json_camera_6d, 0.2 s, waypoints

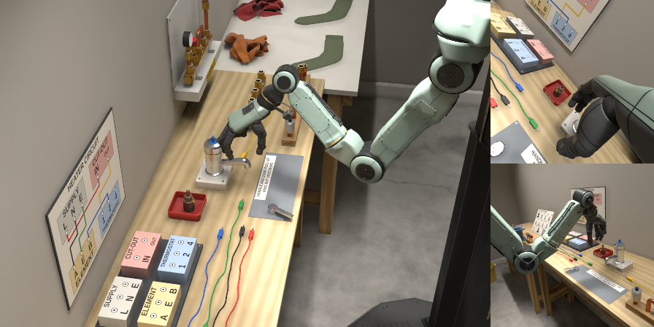R -2 -36 2159, 1 78 62, -99 9 -11, 68, tips 19 12 149, 30 99 150, 8 99 149, -13 48 80. Base. Camera 1471, -1 -79 -61
{"arm": {"position": [-0.002, -0.036, 2.159], "rotation": [0.139, 0.613, -0.778, -0.990, 0.091, -0.105], "gripper": 0.068, "thumb": [0.019, 0.012, 0.149], "index": [0.030, 0.099, 0.150], "middle": [0.008, 0.099, 0.149], "ring": [-0.013, 0.048, 0.080]}, "base": [0.000, 0.000, 0.000]}

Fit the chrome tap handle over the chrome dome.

{"arm": {"position": [0.037, -0.003, 2.144], "rotation": [0.241, 0.591, -0.770, -0.970, 0.159, -0.182], "gripper": 0.069, "thumb": [0.019, 0.012, 0.149], "index": [0.031, 0.099, 0.150], "middle": [0.008, 0.099, 0.149], "ring": [-0.013, 0.048, 0.080]}, "base": [0.000, 0.000, 0.000]}
